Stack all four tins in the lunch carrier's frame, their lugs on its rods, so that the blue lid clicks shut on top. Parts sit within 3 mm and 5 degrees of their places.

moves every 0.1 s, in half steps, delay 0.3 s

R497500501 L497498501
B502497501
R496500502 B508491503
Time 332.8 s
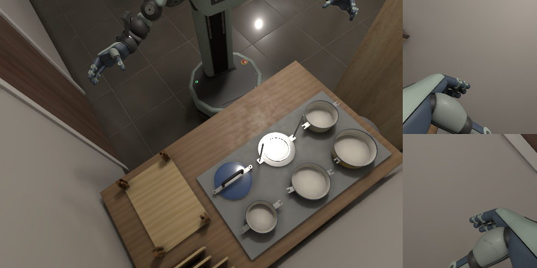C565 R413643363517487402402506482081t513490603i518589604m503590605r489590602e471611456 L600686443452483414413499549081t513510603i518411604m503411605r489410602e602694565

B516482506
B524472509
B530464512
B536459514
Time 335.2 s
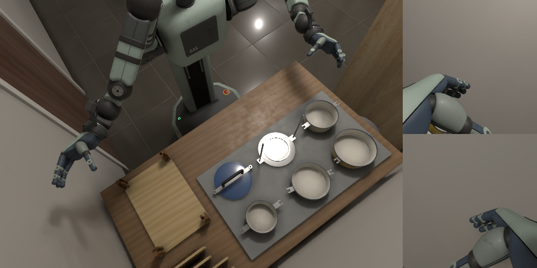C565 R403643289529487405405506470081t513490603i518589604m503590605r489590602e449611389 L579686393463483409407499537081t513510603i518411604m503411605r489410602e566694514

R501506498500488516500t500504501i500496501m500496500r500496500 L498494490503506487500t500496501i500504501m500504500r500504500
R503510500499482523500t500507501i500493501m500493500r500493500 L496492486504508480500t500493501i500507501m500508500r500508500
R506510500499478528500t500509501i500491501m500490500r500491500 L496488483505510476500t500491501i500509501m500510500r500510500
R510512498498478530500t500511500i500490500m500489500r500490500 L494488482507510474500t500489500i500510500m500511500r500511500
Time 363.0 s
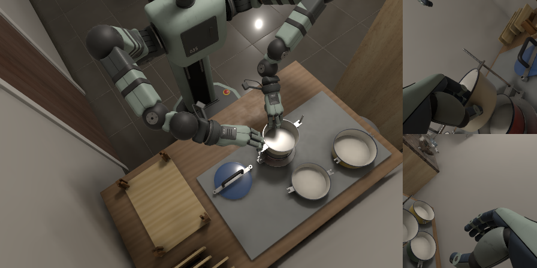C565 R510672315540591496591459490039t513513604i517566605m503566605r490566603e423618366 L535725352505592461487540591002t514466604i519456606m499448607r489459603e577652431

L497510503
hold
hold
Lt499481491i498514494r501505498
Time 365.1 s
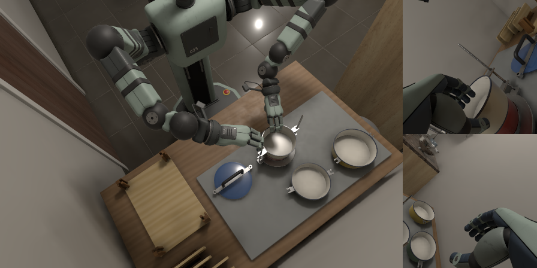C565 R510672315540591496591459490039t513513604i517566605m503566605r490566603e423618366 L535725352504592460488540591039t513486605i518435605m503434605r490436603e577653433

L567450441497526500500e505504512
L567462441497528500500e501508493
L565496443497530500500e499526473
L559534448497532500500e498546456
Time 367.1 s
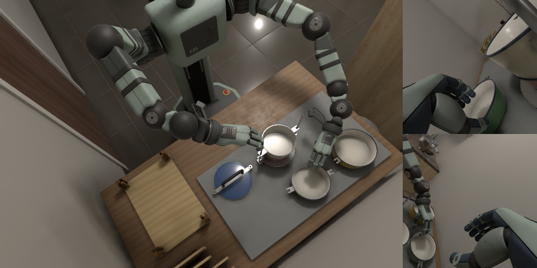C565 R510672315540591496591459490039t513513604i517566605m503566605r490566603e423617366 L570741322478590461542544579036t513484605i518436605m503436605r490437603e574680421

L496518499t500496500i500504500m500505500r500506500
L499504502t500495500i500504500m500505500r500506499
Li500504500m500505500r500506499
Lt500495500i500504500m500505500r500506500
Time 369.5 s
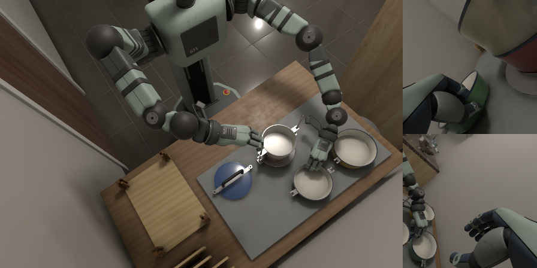C565 R510672315540591496591459490039t513513604i517566605m503566605r490566603e423617366 L570751320479590462542544579000t516461603i517451605m503454605r490459601e570688417

Lm501501501
hold
hold
hold
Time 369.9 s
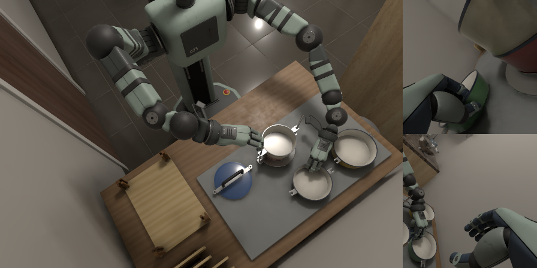C565 R510672315540591496591459490039t513513604i517566605m503566605r490566603e423617366 L570751320479590462542544579000t516461603i517451605m502446606r490458602e570688417

hold
hold
L497496503
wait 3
L497472503
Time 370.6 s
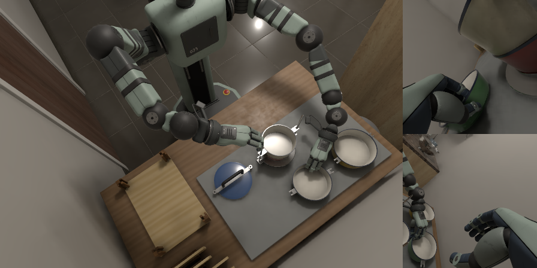C565 R510672315540591496591459490039t513513604i517566605m503566605r490566603e423617366 L570751320479590461542544579000t516461603i517451605m502447606r490458602e570688417

L496442505
L495416509499498502500
L493402515497496500500e528430532
L488394516497496500500e524430539
L486394519498494499500
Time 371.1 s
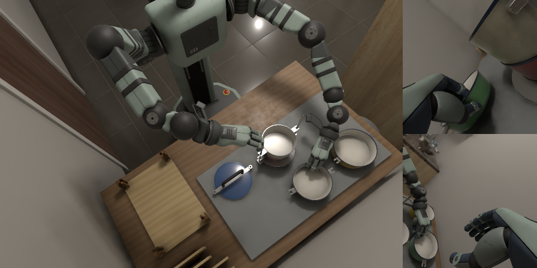C565 R510672315540591496591459490039t513513604i517566605m503566605r490566603e423617366 L569745320479590461542544579000t516461603i517451605m502447606r490458602e572683419

L479400527498494499500
L471404536497494500500
L460418553497494500500
L449432565497494500500
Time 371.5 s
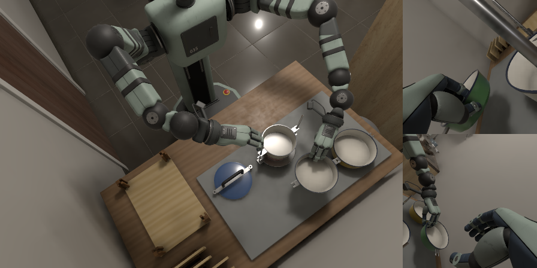C565 R510672316540591496591459490039t513513604i517566605m503566605r490566603e423617366 L567724323480589460539545580000t516461603i517451605m502447606r490458602e578667427

L443450572497496500500e516472570
L438462578497496500500
L436470580497494500500
L438474578497496500500
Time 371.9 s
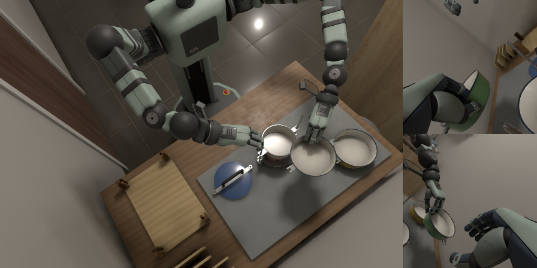C565 R510672315540591496591459490039t513513604i517566605m503566605r490566603e423617366 L559706333483589457535546581000t516461603i517451605m502447606r490458602e581654441

L447478565498498499500
L461482545498498499500
L479490524
hold
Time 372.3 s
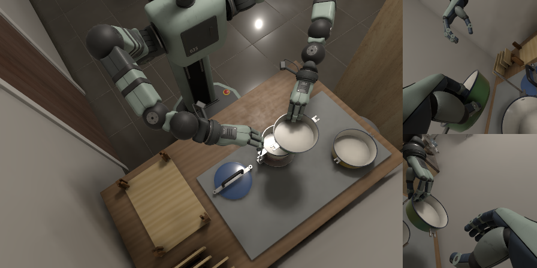C565 R510672316540591496591459490039t513513604i517566605m503566605r490566603e423617366 L546699349484588454532548581000t516461603i517451605m502447606r490458602e584650456

hold
L497498500
L496500502
L492514501497498500500
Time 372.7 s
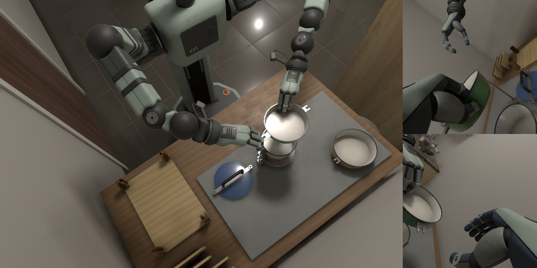C565 R510672315540591496591459490039t513513604i517566605m503566605r490566603e423617366 L541697356485587454532548582000t516461603i517451605m502447606r490458602e584650461

L490530499496496502500
L493540499
L497542500
L499536502
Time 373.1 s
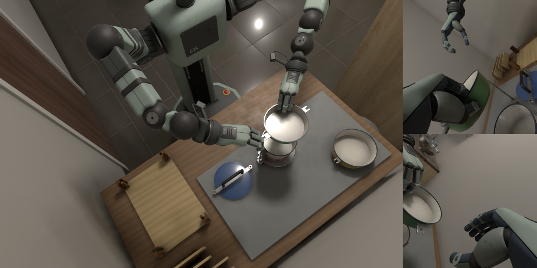C565 R510672316540591496591459490039t513513604i517566605m503566605r490566603e423617366 L541698355485587453531549581000t516461603i517451605m502447606r490458602e584650460

L497526503
L497520503
L497518503
L499510502
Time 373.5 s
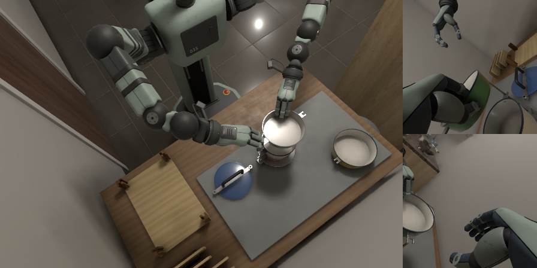C565 R511672315540591496591459490039t513513604i517566605m503566605r490566603e423617366 L540707355485587452530550581000t516461603i517451605m502447606r490458602e585654457

L497502500
hold
hold
L499522502e502518491
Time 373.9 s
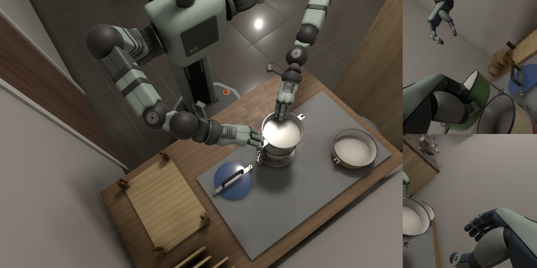C565 R510672315540591496591459490039t513513604i517566605m503566605r490566603e423617366 L540711355485587452530550581000t516461603i517451605m502447606r490458602e586656456

L499548502500500497500e506534487
L500560503e506534484
L500552503
L499540502
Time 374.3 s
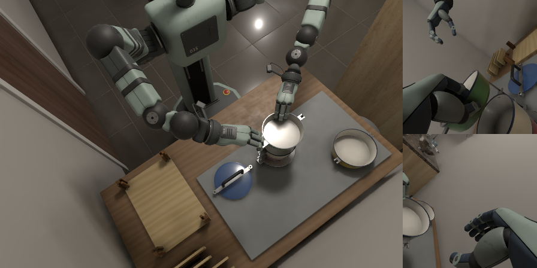C565 R510672316540591496591459490039t513513604i517566605m503566605r490566603e423617366 L540713355486587452530550581000t516461603i517451605m502447606r490458602e586657456

L496524502
L497510503
hold
L499498502
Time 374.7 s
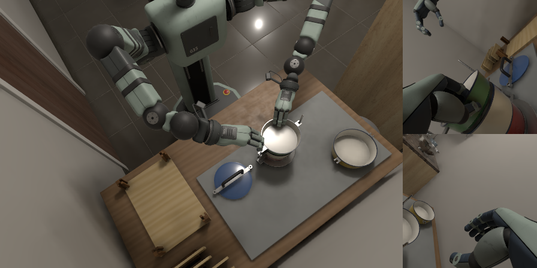C565 R511672315540591496591459490039t513513604i517566605m503566605r490566603e423617366 L540724355486587453530549582000t516461603i517451605m502447606r490458602e587663453

hold
L499498502
hold
L499498502
L500498500
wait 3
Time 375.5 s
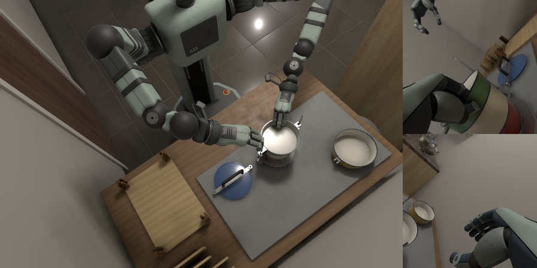C565 R510672315540591496591459490039t513513604i517566605m503566605r490566603e423617366 L540726355486587453530549582000t516461603i517451605m502447606r490458602e587664452

L497500503t500483491i499514494r500503499
Lt500501500i500501500r500501500
Li501500500m500499500r500499500
Li501500500
Lt500500499i500500499m500498500r500499500
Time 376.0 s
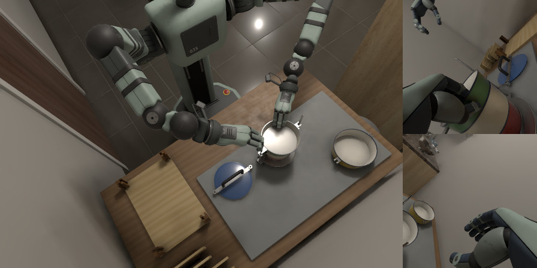C565 R510672315540591496591459490039t513513604i517566605m503566605r490566603e423617366 L540726355486587452530549581000t516461603i516451605m502447606r490458602e587664452

Li500499500m500498500r500498500
Lt499505500i500496500m500495500r500495500
Lt498515501i500491499m500493499r500490500
Lt497519501i500489499m501491499r500486500
L499496502t498517501i500489500m501490500r500485500
L499486502t499511501m501492500r500488500
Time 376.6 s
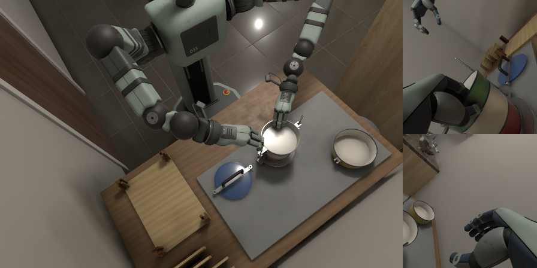C565 R510672315540591496591459490039t513513604i517566605m503566605r490566603e423617366 L540726355486587452530549581006t516464603i517447606m502445606r490455602e587664452

L500472503i500497500m500496500r500492500
L503452505t499503500m501500500
L506434508m500502500
L524420505500496500500
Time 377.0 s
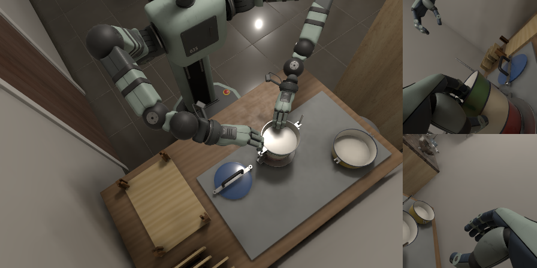C565 R510672315540591496591459490039t513513604i517566605m503566605r490566603e423617366 L540725355486587452530549582037t513484604i517435605m503433605r490438603e587664452

L547416501503490500500m500502500
L561418497503486500500m500501500
L569428494502484501500
L580458493503482503500
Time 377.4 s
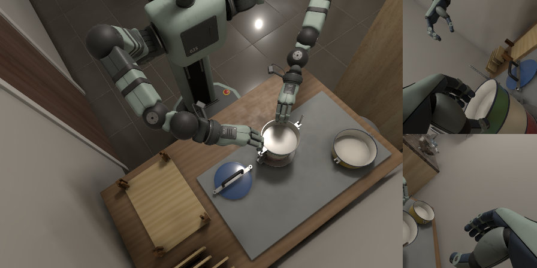C565 R510672315540591496591459490039t513513604i517566605m503566605r490566603e423617366 L543712356487587452529550582040t513486604i517435605m503434605r490434603e586657458

L589492492504480501500e502508510
L586530492503482500500
L577556493503484500500
L572568493502484501500
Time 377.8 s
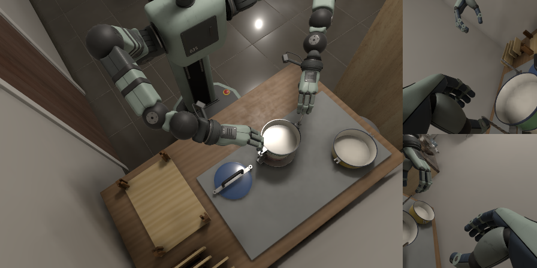C565 R510672316541591496591459490039t513513604i517566605m503566605r490566603e423617366 L558698355491588453519548586039t512486604i517434605m503435605r490434603e585652465

L569572494502484501500
L569572494503486500500
L569570494503486500500
L569572494502486501500
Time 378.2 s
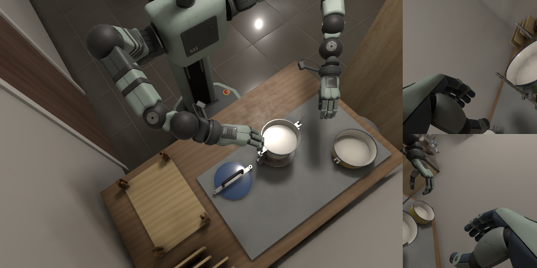C565 R511672315540591496591459490039t513513604i517566605m503566605r490566603e423618366 L577709353496589454507546588039t512486604i517434605m503435605r490434603e586657465

L565568495502486501500
L554554496500488500500
L537538497500492500500
L517520499
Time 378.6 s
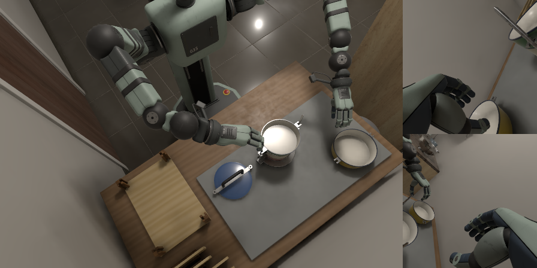C565 R510672316540591496591459490039t513513604i517566605m503566605r490566603e423617366 L592725352501590456497544590039t512486604i517434605m503435605r490434603e587663459

L503504500500498500500
hold
hold
hold
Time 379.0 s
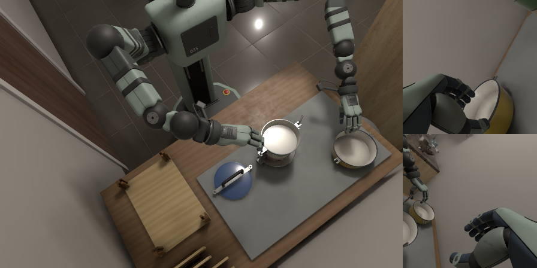C565 R511672316540591496591459490039t513513604i517566605m503566605r490566603e423617366 L601734351503590457492543590039t512486604i517434605m503435605r490434603e587667455

hold
L497514500t500497500i500503500m500504500r500504500
L498532499t500496500i500505500m500505500r500506500
L498542496t500496500m500505500
L500546494t500496500i500504500m500505500r500506500
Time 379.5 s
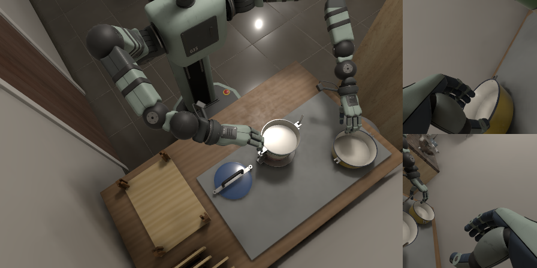C565 R511672316540591496591459490039t513513604i517566605m503566605r490566603e423617366 L602734351503590457491544590039t512486604i517434605m503435605r490434603e587667455

L498540493t500497500i500504500m500505500r500506500
L498532496t500497500i500504500m500505500r500506500
L497516497t500497500i500504500m500505500r500506500
Lt500496500i500504500m500505500r500506500
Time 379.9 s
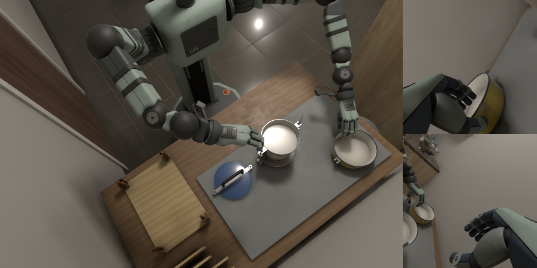C565 R511672316540591496591459490039t513513604i517566605m503566605r490566603e423617366 L602742350503590457491543590031t513483604i517439605m503440605r490440603e587672450

Lt500496500i500504500m500505500r500506500
L497498503501498498500t500496500i500504500m500505500r500506499
L499498502t500496500i500504500m500505500r500506499
Lt500496500i500504500m500505500r500506500
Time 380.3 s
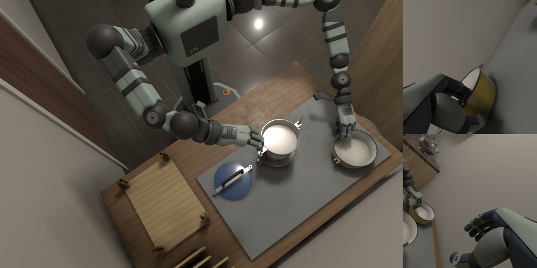C565 R511672315540591496591459490039t513513604i517566605m503566605r490566603e423617366 L602748349503590457491543590021t513479604i517444605m503447605r490448603e586675448

Lt500496500i500504500m500505500
Lt500496500i500504500m500505500
Lt500496500i500504500m500504500
Lt500496500i500505500
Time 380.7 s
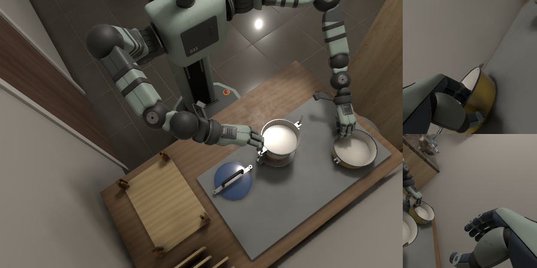C565 R510672316540591496591459490039t513513604i517566605m503566605r490566603e423617366 L602748349504590457491543590011t513474604i517449605m503453605r489455602e586674448

Lt500495500i500505500
Lt500495500i501500500
Lt500493498i500505498m500503499r500503500
Lt502478490i499514493m501507496r500504500
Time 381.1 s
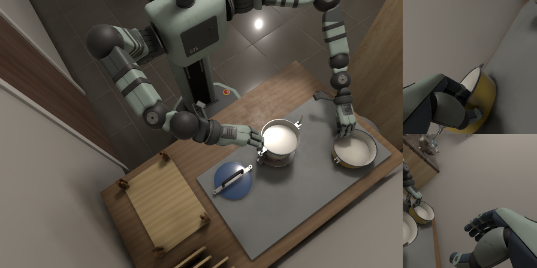C565 R510672316540591496591459490039t513513604i517566605m503566605r490566603e423617366 L602748349504590457491543590002t513470604i517453606m503458606r490458602e586674448

Lt504467479i498522488m501512493
Lt504467479i498522488r501507496
Lt502475487i499517492m500509495r502507496
Lt501477488
